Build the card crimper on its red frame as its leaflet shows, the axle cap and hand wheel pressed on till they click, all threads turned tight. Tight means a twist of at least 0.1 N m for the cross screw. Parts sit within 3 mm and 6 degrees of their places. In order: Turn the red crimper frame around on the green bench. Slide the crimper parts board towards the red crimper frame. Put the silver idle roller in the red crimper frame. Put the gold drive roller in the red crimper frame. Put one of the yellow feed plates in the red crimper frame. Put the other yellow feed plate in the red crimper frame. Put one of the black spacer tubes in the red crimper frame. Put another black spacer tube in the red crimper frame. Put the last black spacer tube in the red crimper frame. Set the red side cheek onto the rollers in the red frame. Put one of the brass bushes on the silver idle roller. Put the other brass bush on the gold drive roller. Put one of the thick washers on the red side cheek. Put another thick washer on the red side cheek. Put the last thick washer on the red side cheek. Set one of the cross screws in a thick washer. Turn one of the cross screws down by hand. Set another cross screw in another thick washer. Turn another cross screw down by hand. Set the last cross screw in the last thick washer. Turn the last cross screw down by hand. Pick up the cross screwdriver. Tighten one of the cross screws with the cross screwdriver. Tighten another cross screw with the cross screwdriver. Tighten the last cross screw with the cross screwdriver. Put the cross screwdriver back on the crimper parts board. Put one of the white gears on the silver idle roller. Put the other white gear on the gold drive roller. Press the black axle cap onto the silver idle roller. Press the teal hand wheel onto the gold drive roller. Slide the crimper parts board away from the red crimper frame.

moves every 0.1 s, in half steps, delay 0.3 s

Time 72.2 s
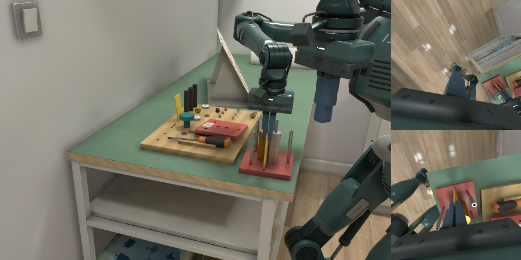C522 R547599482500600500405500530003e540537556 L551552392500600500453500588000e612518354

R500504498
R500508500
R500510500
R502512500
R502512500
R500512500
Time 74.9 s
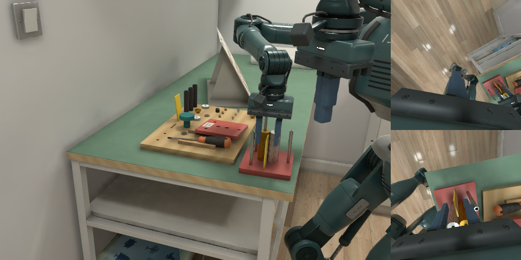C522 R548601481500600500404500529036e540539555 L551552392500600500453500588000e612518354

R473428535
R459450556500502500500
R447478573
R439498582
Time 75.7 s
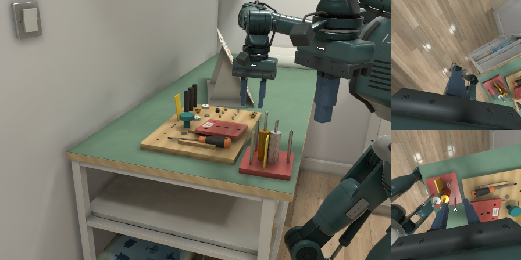C522 R536580497500600499405500530036e546531572 L551552392500600500453500588000e612518354

R438512586
R438510584500502500500
R440510584
R438508584
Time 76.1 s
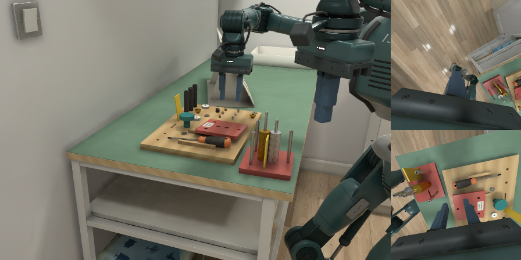C522 R523582516500600499405500531036e553533584 L551552392500600500453500588000e612518354

R438510584
R438510584502502502500
R438510584e507496505
R440508584500502500500e500498500
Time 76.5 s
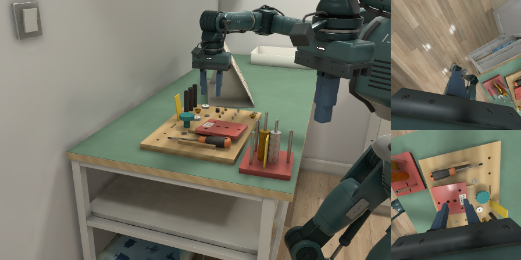C522 R509584534500600499405500532036e559536591 L551552392500600500453500588000e612518354

R438506584e491504493
R443516576500502500500e489508489
R452528563e489506487
R468530543e489510489
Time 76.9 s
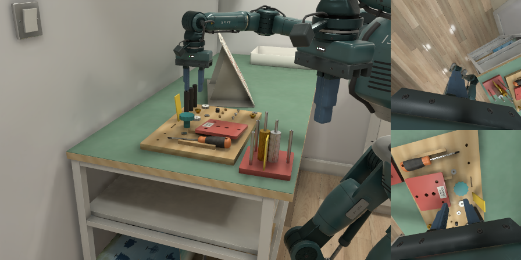C522 R496586553500600499406500533036e560536592 L551552392500600500453500588000e612518354

R486520519
R496510502
hold
hold
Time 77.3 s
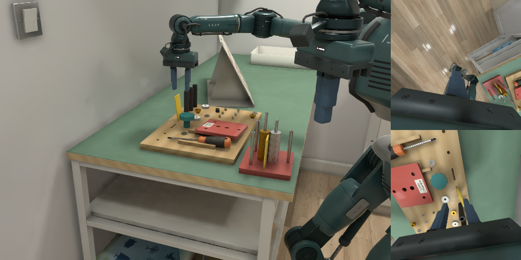C522 R486591567500600499406501534036e557538589 L551552392500600500453500588000e612518354

hold
hold
R502528500500502500500
R504550500
R504544502
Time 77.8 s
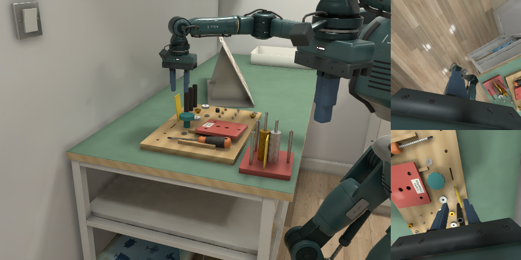C522 R485593568500600499406500534036e557539589 L551552392500600500453500588000e612518354

R502520500
R500506500
hold
R500500500
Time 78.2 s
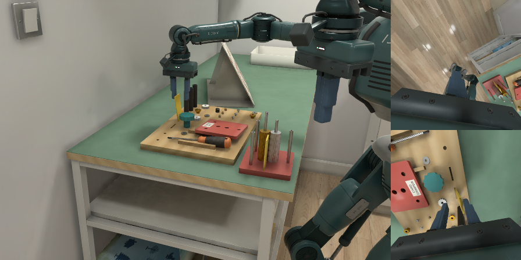C522 R486600568500600500406500534036e557541590 L551552393500600500453500588000e612518354

R500500500500500500464
hold
R500500500
hold
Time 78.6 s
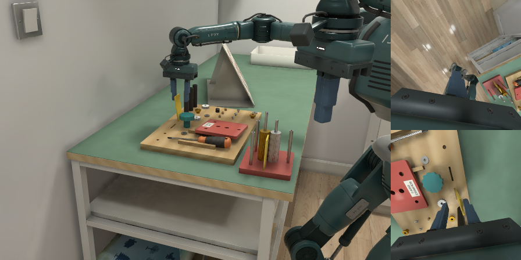C522 R486601568500600499406500534036e557542590 L551552392500600500453500588000e612518354

hold
hold
hold
hold
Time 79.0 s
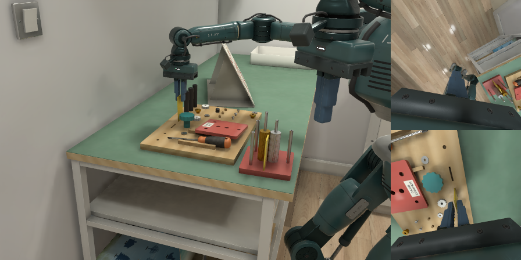C522 R486601568500600500406500534004e557542590 L551552392500600500453500588000e612518354

R500484500
R504464498
R517440484
R531426471502500500500
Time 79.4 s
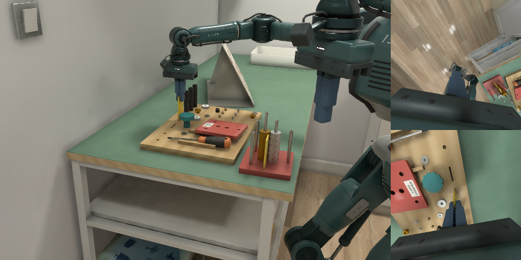C522 R486601568500600500406500534003e557542590 L551552392500600500453500588000e612518354

R550432453
R567448440500498500500
R576466433500498500500
R580476428
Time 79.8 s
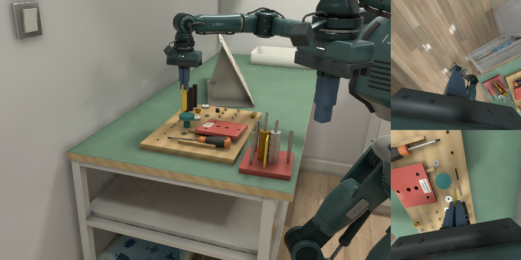C522 R491587563499600500406499534003e559538592 L551552392500600500453500588000e612518354

R579482424e509490507
R580484426500498498500e502486500
R582484426e498486496
R581482424
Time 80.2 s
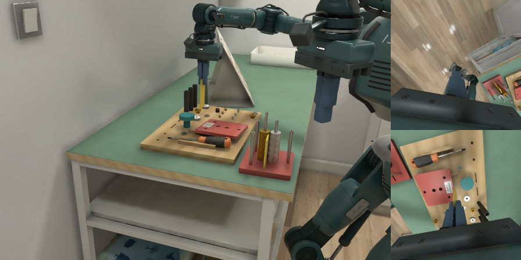C522 R507580548499600501406498533003e564535596 L551552392500600500453500588000e612518354

R581482424498498498500
R581482424
R579482424500498498500
R579484424500498498500
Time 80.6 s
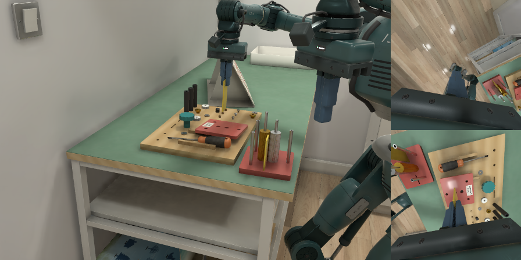C522 R524576532499600501405499532003e564532595 L551551392500600500453500588000e612518354

R581486422e465472453
R578492427498498500500e467468449
R565522440
R546554458
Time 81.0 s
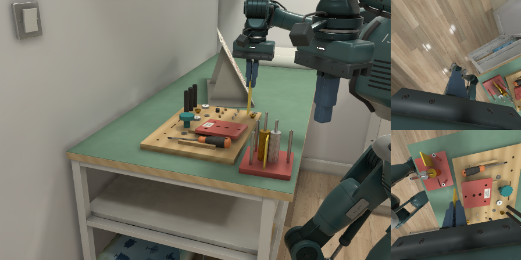C522 R542572516499600501405499531003e558529589 L551552392500600500453500588000e612518354

R524576478
R507584491
R502586498
R500580500500498500500
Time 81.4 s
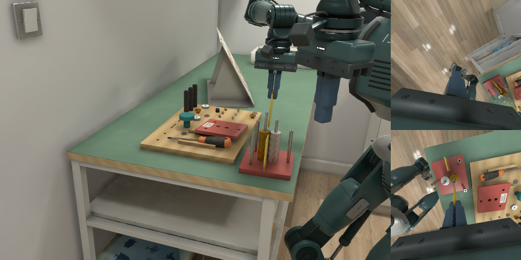C522 R554579504499600501405499530003e551527579 L551552392500600500453500588000e612518354

R500554500
R500524500
R500506500
hold
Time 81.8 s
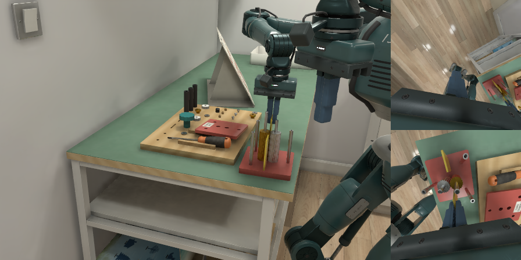C522 R554597504500600501404499530003e549536578 L551552392500600500453500588000e612518354

hold
R500500500
hold
R500504502
R500508502
R502510500
R500512500
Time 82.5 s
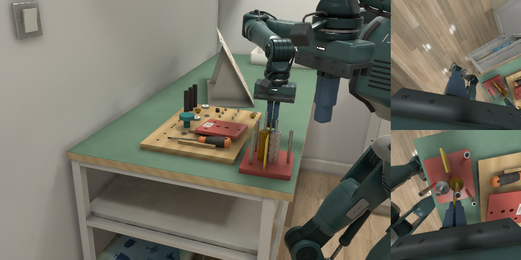C522 R554599504499600501404499530003e549538578 L551552392500600500453500588000e612518354

R500512500
R500512500
R500508500
hold
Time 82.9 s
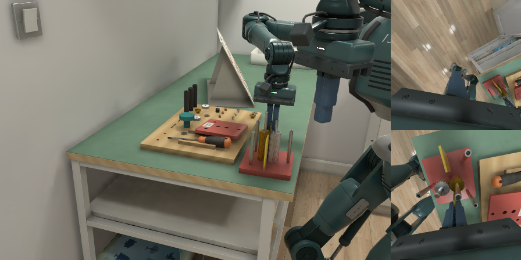C522 R554601504499600501404499530003e549539578 L551552392500600500453500588000e612518354

R500500500
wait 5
R500500500500500500510
R500500500500500500506
hold
hold
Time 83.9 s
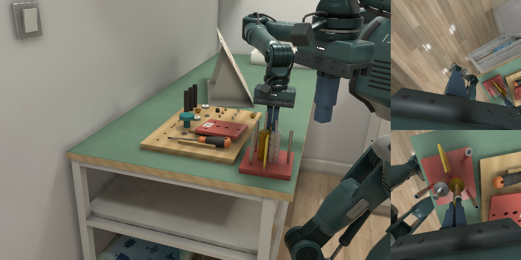C522 R554602504499600501404499530003e549540578 L551552392500600500453500588000e612518354

hold
hold
R500500500500500500528
hold
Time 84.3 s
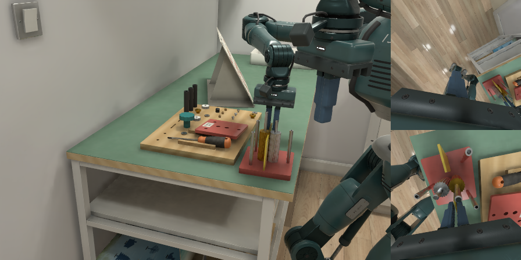C522 R554603504499600501404499530008e549540578 L551552392500600500453500588000e612518354

hold
hold
hold
hold
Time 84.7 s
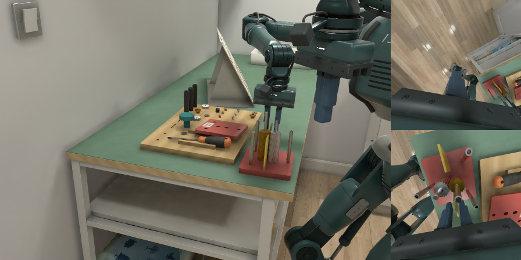C522 R554603504499600501404499530021e549540578 L551552392500600500453500588000e612518354

R500496500
R500476500
R500452500
R496432502
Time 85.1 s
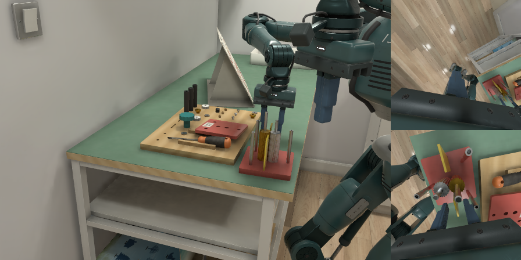C522 R554602504499600501404499530036e549540578 L551552392500600500453500588000e612518354

R489426511500504500495
R471444535500514500500
R453468559500522498500
R441490574500528498500
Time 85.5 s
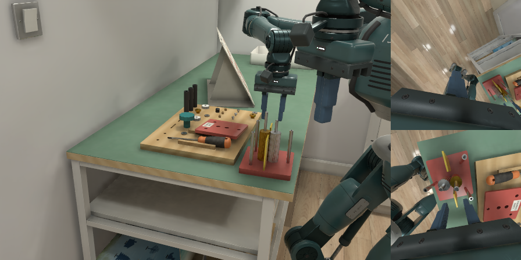C522 R554591505499600500405499530036e549535579 L551552392500600500453500588000e612518354

R435502580500532500500
R431506583500532500500
R429506583500532500500e544504540
R432506585502532500500
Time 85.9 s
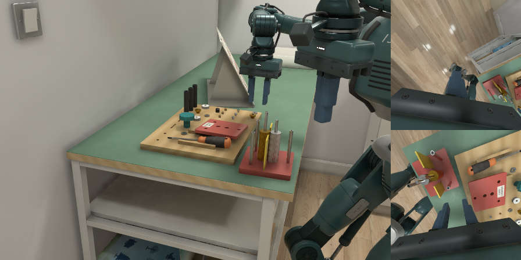C522 R543585518500600500411500546031e557534589 L551552392500600500453500588000e612518354

R431504583502532502500
R431504583500532502500
R431506583500532500500
R431506583500530500500
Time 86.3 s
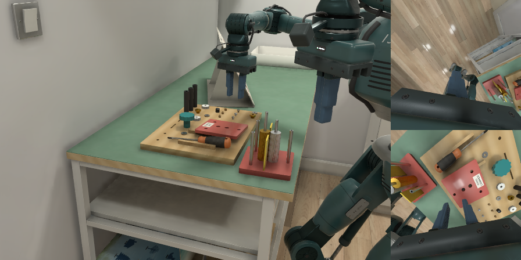C522 R528586536500600500425500566031e567535599 L551552392500600500453500588000e612518354

R431504583500530502500
R432504585502532502500
R431506583502532500500
R429506581500532500500e485494487
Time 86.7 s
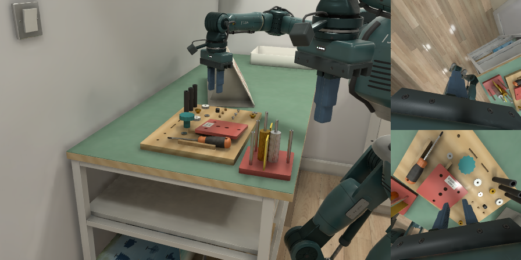C522 R513587554500600499443501582031e571537602 L551552392500600500453500588000e612518354

R431508579500530502500
R442516568500526502500
R456526550500520502500
R474522526502510502500
